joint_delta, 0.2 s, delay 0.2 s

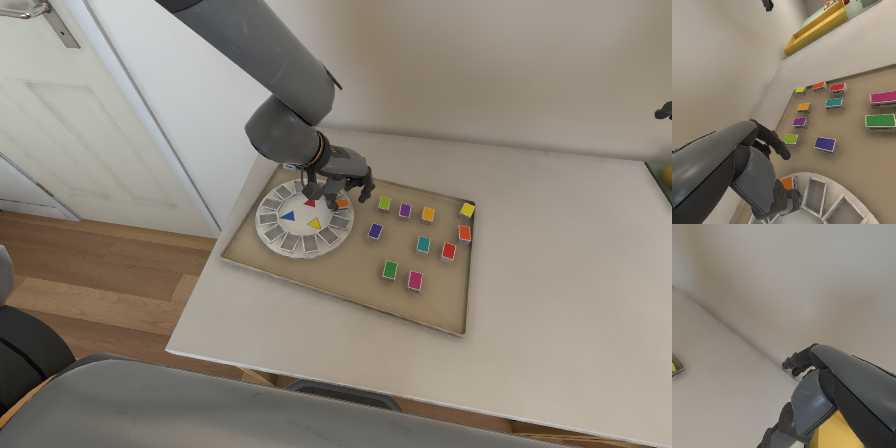R joints 2 88 21 118 81 -78 28, 518 -418 1026, 0 0 -100, 100 0 0, 96, tips 17 -13 122, 29 106 123, 6 107 125, -18 107 121. L joints 140 40 -145 115 -136 -4 -85, 484 50 839, 1 0 -100, -63 78 -1, 26, tips 17 -17 123, 26 -75 125, 6 -44 75, -13 -40 66. Torso joints 531. Camera 121 12 1275, 57 10 -82, 17 -99 0

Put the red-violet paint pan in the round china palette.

R499499500500500500500500 L520433669589695820659501t500500500i500501500m500500500r500500500
